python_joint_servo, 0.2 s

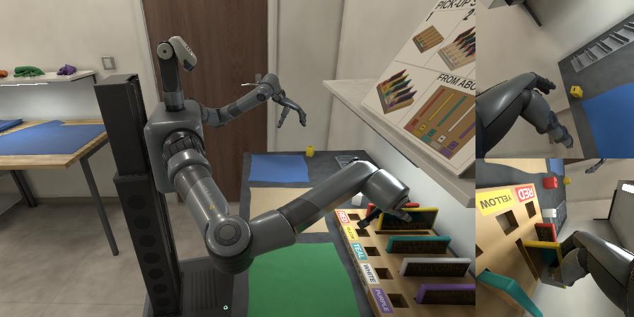R joints 21 73 -11 101 94 -49 -80, 657 -374 895, 70 -13 -70, 18 98 0, 6, tips 16 34 123, 24 57 125, 6 57 124, -13 42 56. L joints 29 59 -11 128 51 -96 45, 549 258 952, 0 0 -100, -100 0 0, 96, tips 17 13 122, 29 -106 123, 6 -107 125, -18 -107 121. Torso joints 520. Base. Camera 140 -881 1379, 11 89 -45, 99 -15 -5
right.servo_j([0.372, 1.270, -0.191, 1.763, 1.643, -0.855, -1.398])
right.gripper.move(0.006)
right.move_thumb(0.016, 0.034, 0.123)
right.move_index(0.024, 0.057, 0.125)
right.move_middle(0.006, 0.057, 0.124)
right.move_ring(-0.013, 0.042, 0.056)
left.servo_j([0.510, 1.034, -0.193, 2.230, 0.890, -1.669, 0.784])
left.gripper.move(0.096)
left.move_thumb(0.017, 0.013, 0.122)
left.move_index(0.029, -0.106, 0.123)
left.move_middle(0.006, -0.107, 0.125)
left.move_ring(-0.018, -0.107, 0.121)
torso.move(0.520)
base.move(0.000, 0.000, 0.000)

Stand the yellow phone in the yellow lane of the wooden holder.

right.servo_j([0.370, 1.265, -0.195, 1.762, 1.638, -0.849, -1.401])
right.gripper.move(0.000)
right.move_thumb(0.021, 0.066, 0.108)
right.move_index(0.023, 0.040, 0.117)
right.move_middle(0.006, 0.043, 0.117)
left.servo_j([0.510, 1.034, -0.192, 2.230, 0.891, -1.669, 0.784])
